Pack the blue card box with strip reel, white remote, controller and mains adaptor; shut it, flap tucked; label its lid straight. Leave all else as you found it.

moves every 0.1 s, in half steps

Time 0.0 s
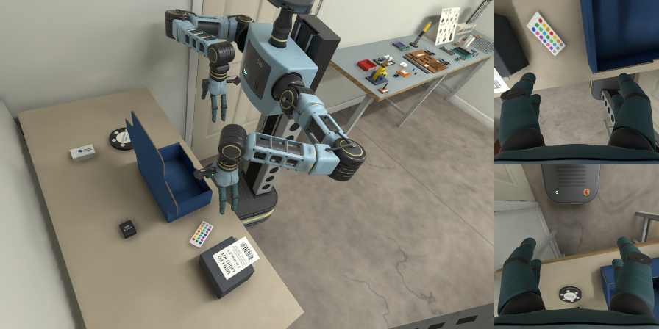C548 R503662456500600500540500409112t519434631i519566631m481566631r481434631e459620517 L517668365500600500459500591112t519566631i519434631m481434631r481566631e594616368

R500500503 L503498503
R501496502 L503496503
R503488503e500490500 L503488503e500492500
R503476503e500478500 L501476502e499480498
R501466504e500466500 L501464502e499468498
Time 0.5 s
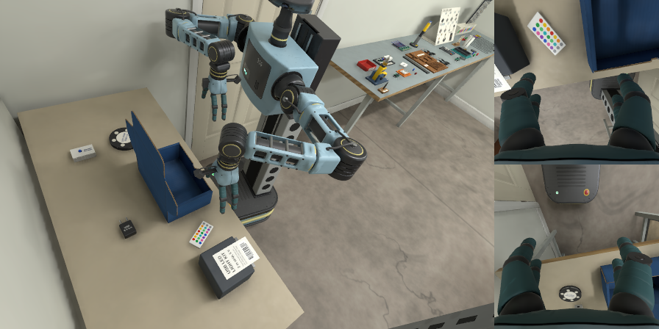C548 R503660456500600500540500409112t519434631i519566631m481566631r481434631e459619517 L517667365500600500459500591112t519566631i519434631m481434631r481566631e594615368

R500454503e500454500 L503454503e499456498
R500444503e500446500 L503444503e500448500
R501434502e502440499 L503434503e499450498
R503432503e502440499 L503432503e499452498
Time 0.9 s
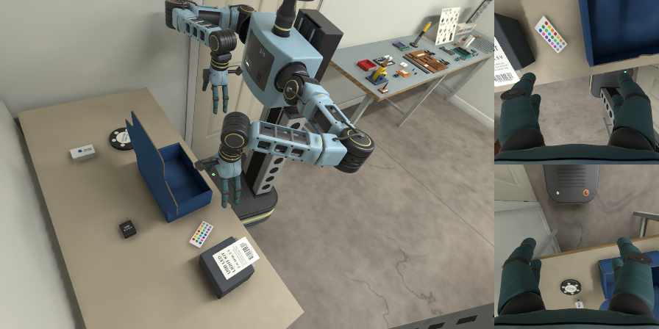C548 R503651456500600500540500409112t519434631i519566631m481566631r481434631e459609517 L517657365500600500459500591112t519566631i519434631m481434631r481566631e594606368

R503436503e502440499 L501434502e499452498
R500442503e500444500 L503440503e499450498
R500446503e500446500 L503444503e499448498
R500448503e500446500 L501446504e500448500
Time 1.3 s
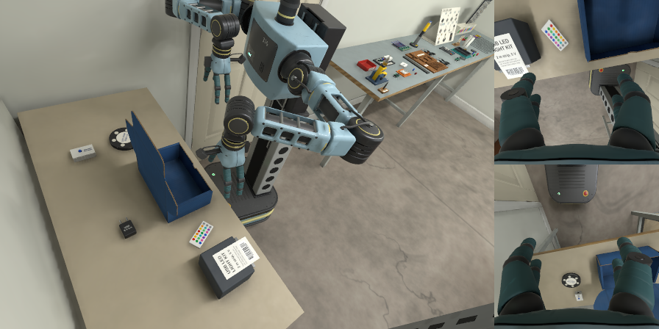C548 R503641456500600500540500409112t519434631i519566631m481566631r481434631e459599517 L517647365500600500459500591112t519566631i519434631m481434631r481566631e594596368

R500450503e500450500 L501450504e499452498
R501450502e500450500 L503450503e500452500
R501450502e502454499 L503450503e499458498
R503450503e500452500 L501450502e499454498
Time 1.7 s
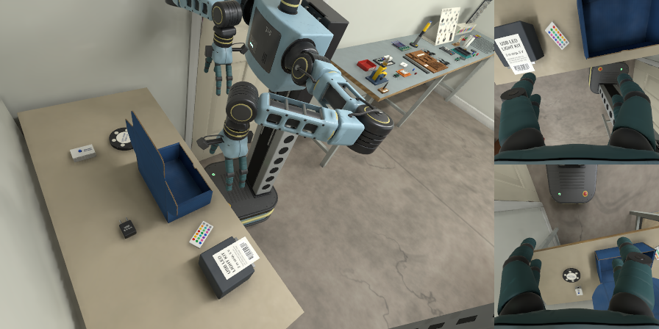C548 R503631456500600500540500409112t519434631i519566631m481566631r481434631e459590517 L517637365500600500459500591112t519566631i519434631m481434631r481566631e593587368

R501446504e500448500 L501446502e499452498
R501448504e500446500 L503446503e500448500
R500450503e500450500 L503448503e500450500
R500452503e500452500 L503450503e500454500
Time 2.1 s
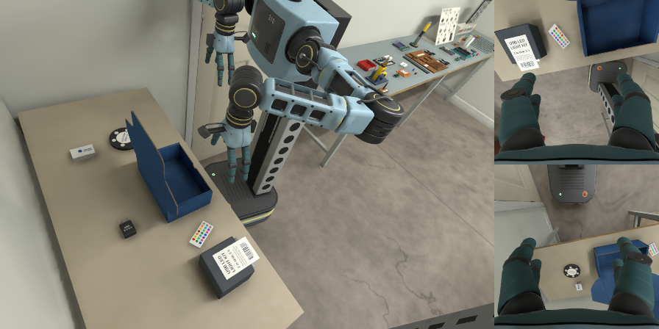C548 R503622456500600500540500409112t519434631i519566631m481566631r481434631e459580517 L517628365500600500459500591112t519566631i519434631m481434631r481566631e593578368

R501454502e500456500 L503454503e499456498
R503452503e500454500 L503452503e500454500
R503454503e502456499 L503454503e499460498
R501456504e500456500 L503456503e500456500
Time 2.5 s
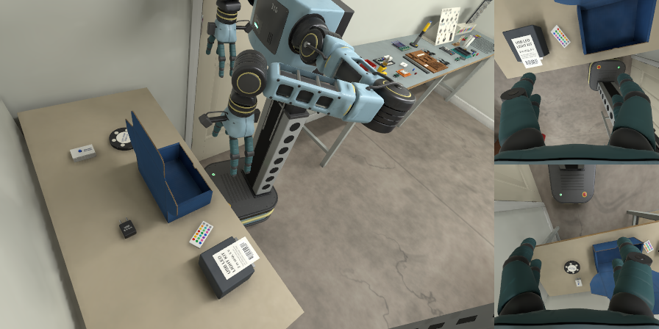C548 R503613456500600500540500409112t519434631i519566631m481566631r481434631e459572517 L517619365500600500459500591112t519566631i519434631m481434631r481566631e593569368

R501462504e500460500 L503462503e500456500
R500474503e500468500 L503472503e500460500
R500486503
hold
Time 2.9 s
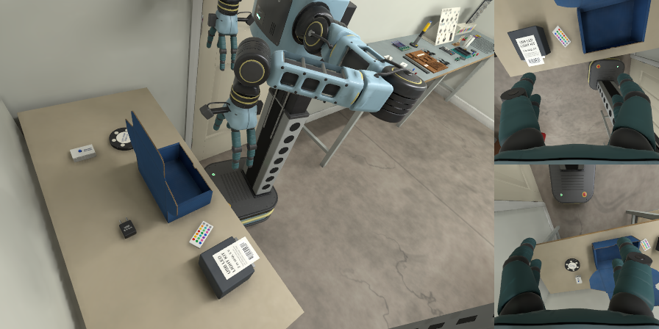C548 R503608456500600500540500409112t519434631i519566631m481566631r481434631e459566517 L517614365500600500459500591112t519566631i519434631m481434631r481566631e593562368

R503498503
hold
hold
hold
B502502500
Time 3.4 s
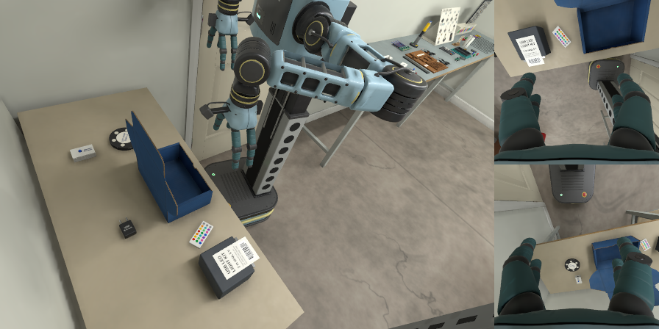C548 R503608456500600500540500409112t519434631i519566631m481566631r481434631e459566517 L517614364500600500459500591112t519566631i519434631m481434631r481566631e593562368

B507508500
B515517500
B524526500
B531534500
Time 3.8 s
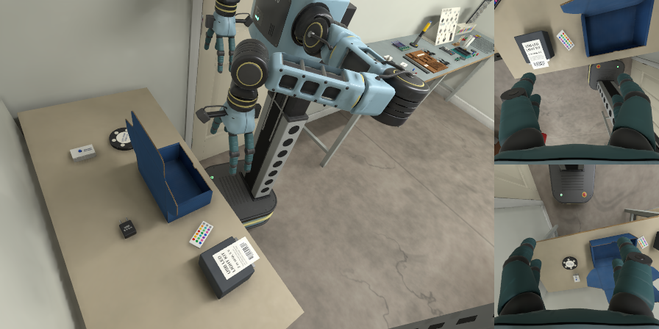C548 R501608449500600500540500409112t519434631i519566631m481566631r481434631e456566509 L515613357500600500459500591112t519566631i519434631m481434631r481566631e591562359

L498504491 B536540499
B540544499
B542546500
B543546500
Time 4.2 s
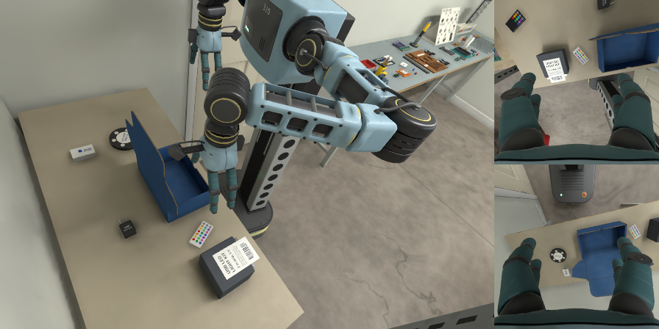C548 R492608423500600500540500408112t519434631i519566631m481566631r481434631e448566485 L506614332500600500460500591112t519566631i519434631m481434631r481566631e582562335

B541544500
B537541499
B532535499
B526528500
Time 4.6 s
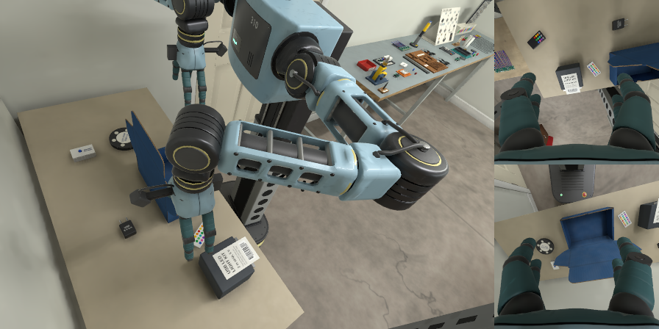C548 R484608400500600501540500408112t519434631i519566631m481566631r481434631e440566462 L497614308500600501460499592112t519566631i519434631m481434631r481566631e574561312

B518520500
B509511500
hold
hold
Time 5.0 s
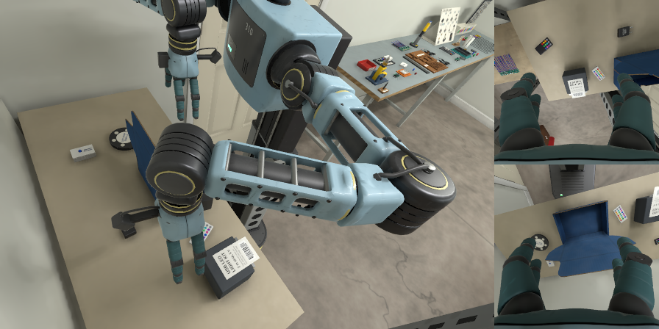C548 R481608392500600501540500408112t519434631i519566631m481566631r481434631e438566455 L495614301500600501460499592112t519566631i519434631m481434631r481566631e572561305

hold
hold
hold
hold
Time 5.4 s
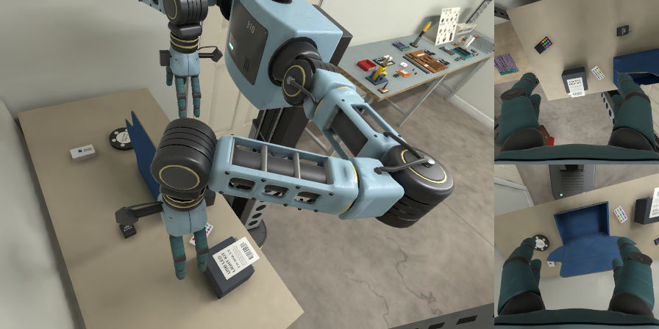C548 R482608394500600500540500408112t519434631i519566631m481566631r481434631e438566455 L495614302500600500460500592112t519566631i519434631m481434631r481566631e572562305

hold
hold
hold
hold
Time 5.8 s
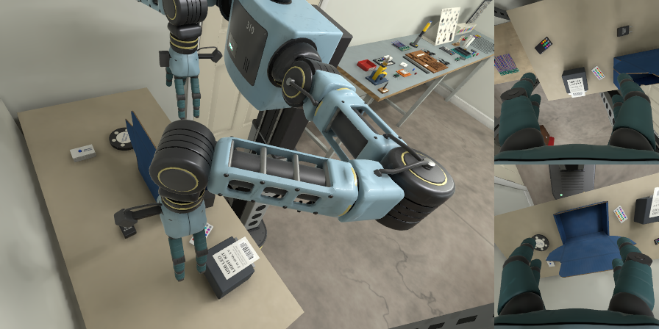C548 R482608393500600500540500408112t519434631i519566631m481566631r481434631e438566455 L495614302500600500460500592112t519566631i519434631m481434631r481566631e572562305

hold
hold
R484488509497500508500
R464476516492500518500
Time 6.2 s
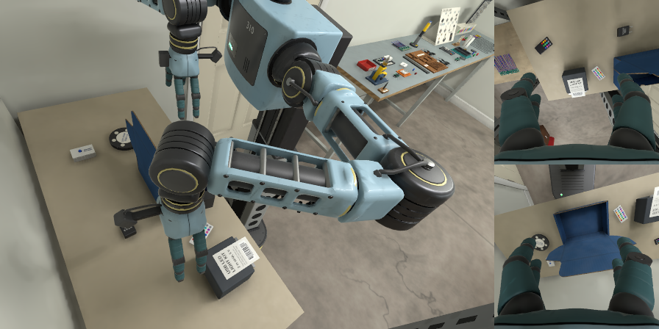C548 R481608393499600500540500408112t519434631i519566631m481566631r481434631e438566455 L495614302500600500460500592112t519566631i519434631m481434631r481566631e572562305

R439460524483500536500e491438545
R423450530478500548500e492418563
R414444533475500554500e501402574
R417446530477500552500e504422571
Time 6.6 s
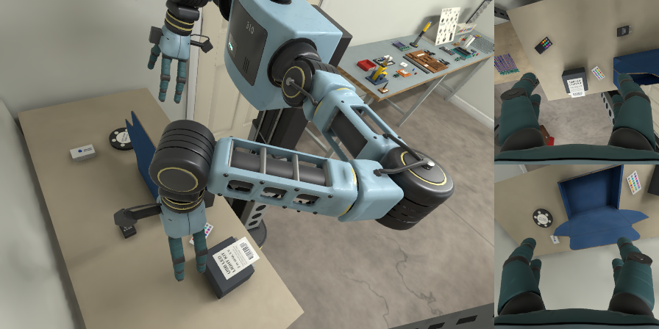C548 R468600398474596488540500408112t519434631i519566631m481566631r481434631e437553465 L495614302500600500460500592112t519566631i519434631m481434631r481566631e572562305

R432454525483500541500
R451468519488500529500
R472482511
hold
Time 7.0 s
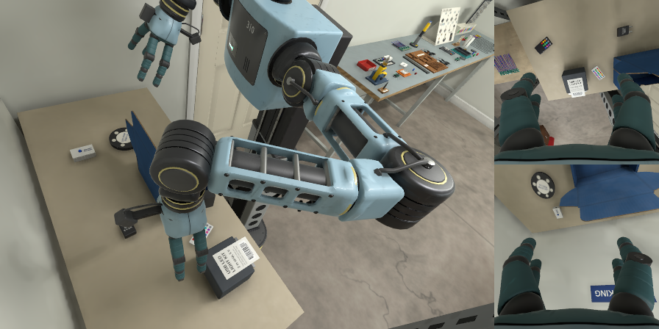C548 R458593401456587480540500409112t519434631i519566631m481566631r481434631e437547474 L495614302500600500460500592112t519566631i519434631m481434631r481566631e572562305

R498496504
hold
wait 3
R501500504
R502500506
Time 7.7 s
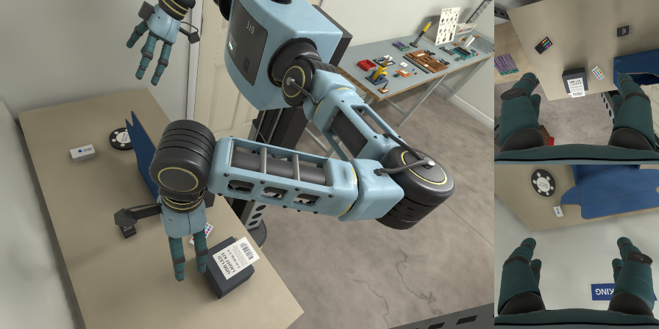C548 R457593401454587480540500408112t519434631i519566631m481566631r481434631e437546474 L495614302500600500460500592112t519566631i519434631m481434631r481566631e572562305

hold
hold
hold
hold
R507504502498502494500
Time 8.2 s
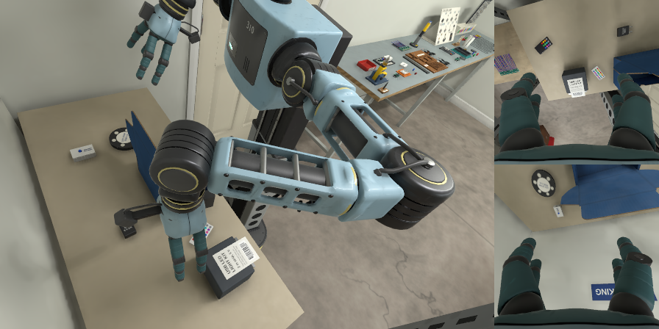C548 R457593401455587480540500408112t519434631i519566631m481566631r481434631e437546475 L495614302500600500460500592112t519566631i519434631m481434631r481566631e572562305

R521516497493506480500
R543530492487514458500e491530508
R570542486482524431500e488548513
R598540478478536405500e484566522
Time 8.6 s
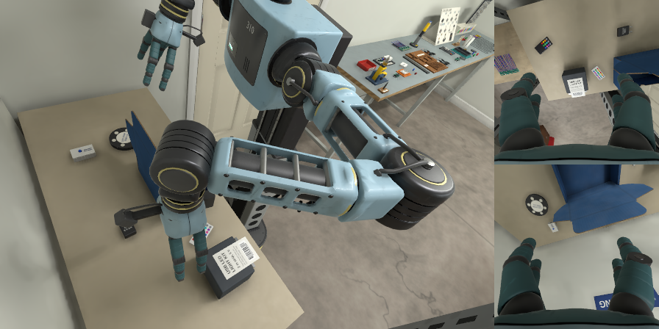C548 R464598399473593477531486406112t519434631i519566631m481566631r481434631e436551476 L495614302500600500460500592112t519566631i519434631m481434631r481566631e572562305

R622526470477552377500e486586526
R632496459480568353500e489602536
R624454447489586329500e496616546
R588412434500602309500e506624559
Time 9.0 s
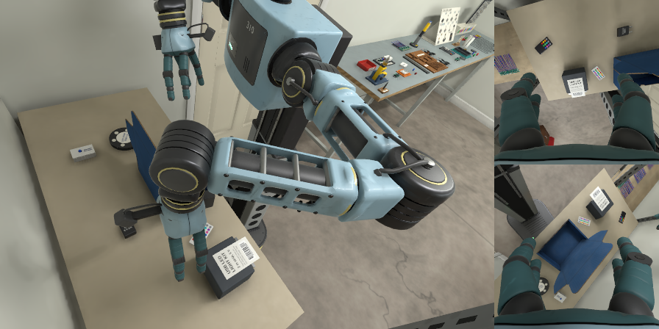C548 R488598391539583461472471409112t519434631i519566631m481566631r481434631e434567481 L495614302500600500460500592112t519566631i519434631m481434631r481566631e572562305

R522378422512612290500e521630564
R433372418526618275500e535628576
R336402423537620260500
R250468445542620253500
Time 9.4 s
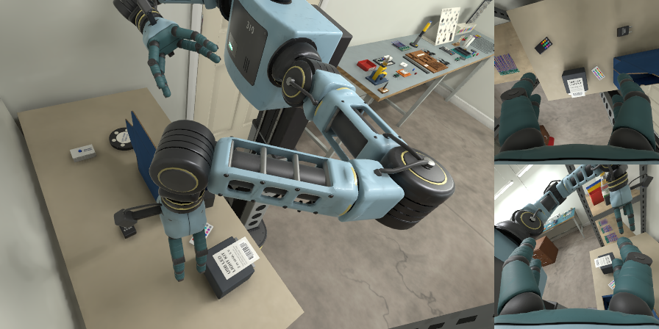C548 R482576376562509422434560454112t519434631i519566631m481566631r481434631e439588493 L495614302500600500460500592112t519566631i519434631m481434631r481566631e572562305

R193558487540620252500
R178658543537620257500
R207746603531624268500
R268806660528628286500e581548578
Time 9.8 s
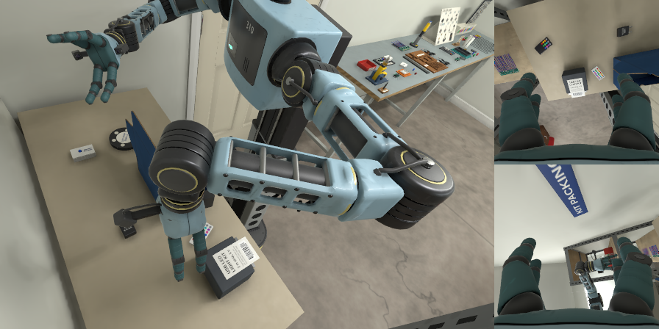C548 R426595379480493402549585483112t519434631i519566631m481566631r481434631e452603508 L495614302500600500460500592112t519566631i519434631m481434631r481566631e572562305

R346830704528628311500e576528572
R424818732529626339500
R489782736532618366500
R535730722533604392500
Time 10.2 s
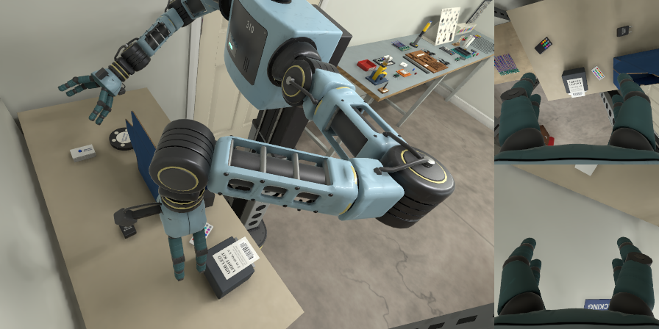C548 R406653418440554441576514436112t519434631i519566631m481566631r481434631e465607520 L495614302500600500460500592112t519566631i519434631m481434631r481566631e572561305

R555674691532586416500
R558622648528566438500e525498523
R547574599521544460500
R528536553511524479500
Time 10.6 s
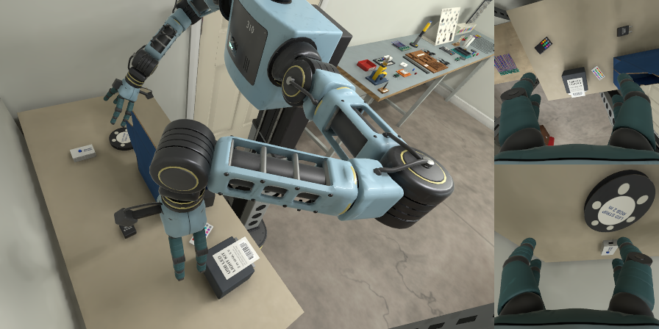C548 R415679447452584476544499410112t519434631i519566631m481566631r481434631e471605526 L495614302500600500460500592112t519566631i519434631m481434631r481566631e572562305

R511512522
hold
hold
hold
hold
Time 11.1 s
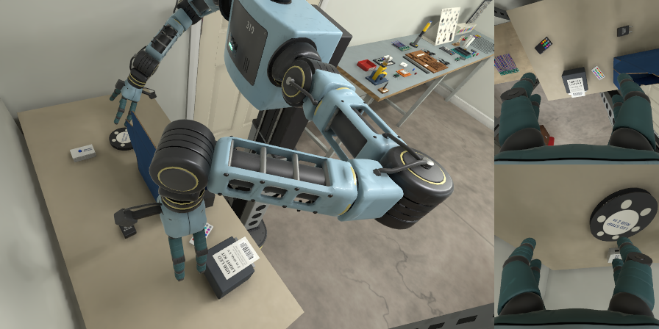C548 R417680449454587480540500408112t519434631i519566631m481566631r481434631e471605526 L495614302500600500460500592112t519566631i519434631m481434631r481566631e572562305

hold
hold
R502498499
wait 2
R501500502
hold
R501500502502500499500
R507492486508496488500
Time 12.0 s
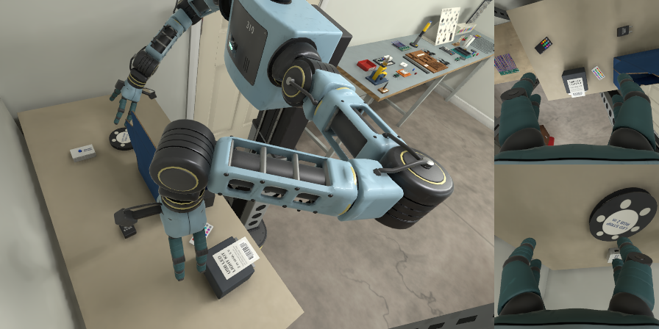C548 R417680449454587480540500408112t519434631i519566631m481566631r481434631e471606526 L495614302500600500460500592112t519566631i519434631m481434631r481566631e572562305

R514480467517490474500
R521478439527482458500
R528484420535474443500
R530500416532472443500
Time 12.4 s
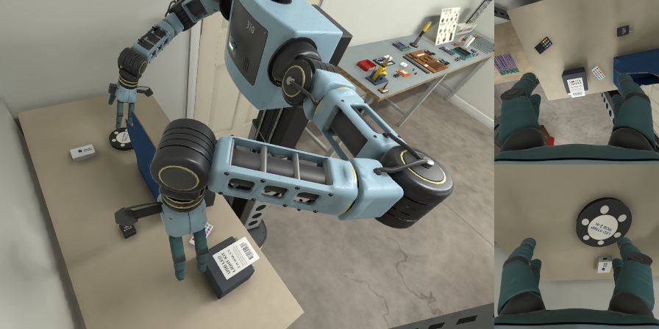C548 R420678441476597490548503412112t519434631i519566631m481566631r481434631e463611515 L495614302500600500460500592112t519566631i519434631m481434631r481566631e572562305

R526518429526476451500
R520532456515484468500
R511540479
R506534498
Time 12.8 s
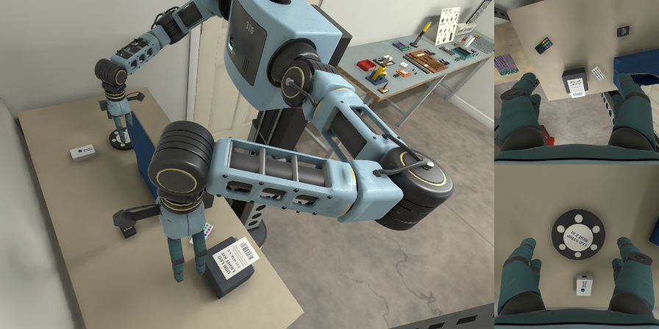C548 R424683431500600500558500419112t519434631i519566631m481566631r481434631e458616499 L495614302500600500460500592112t519566631i519434631m481434631r481566631e572562305

R503520503500500500500
hold
hold
hold
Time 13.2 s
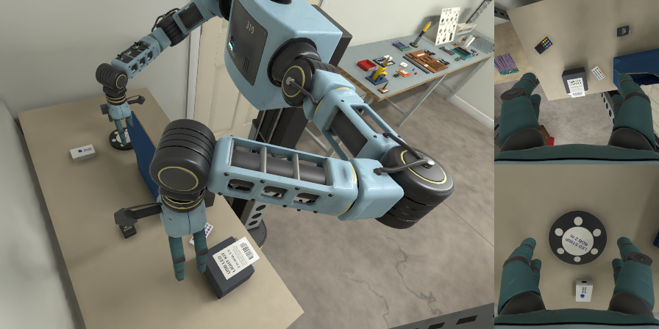C548 R424686431500600501559500419112t519434631i519566631m481566631r481434631e458616498 L495614302500600500460500592112t519566631i519434631m481434631r481566631e572562305

R503524503
R505548503
R505560503
R504552502
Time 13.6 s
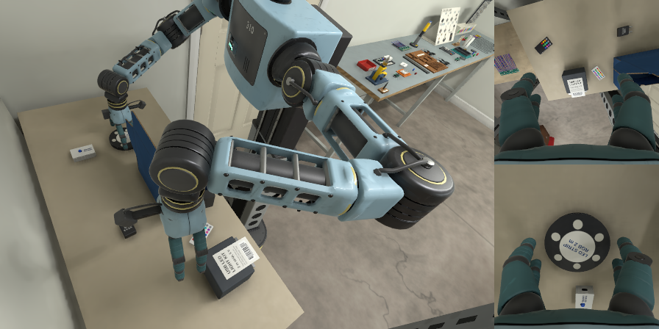C548 R424692431500600501559500419112t519434631i519566631m481566631r481434631e459618496 L495614302500600500460500592112t519566631i519434631m481434631r481566631e572562305

R503534503
hold
hold
Rt500506500i500494500m500494500r500506500
